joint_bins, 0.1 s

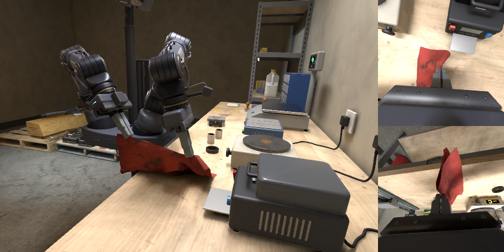R joints -41 69 12 43 -5 52 -40, 523 329 129, 13 60 -79, -99 12 -8, 2. L joints 22 34 3 63 -39 74 -96, 523 516 100, -3 29 -96, 100 9 0, 2. Torso joints 496. Camera 1036 672 321, -92 -28 -27, -30 95 3

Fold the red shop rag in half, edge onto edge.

124 128 126 117 126 139 130 11 125 127 127 125 126 133 130 12 128
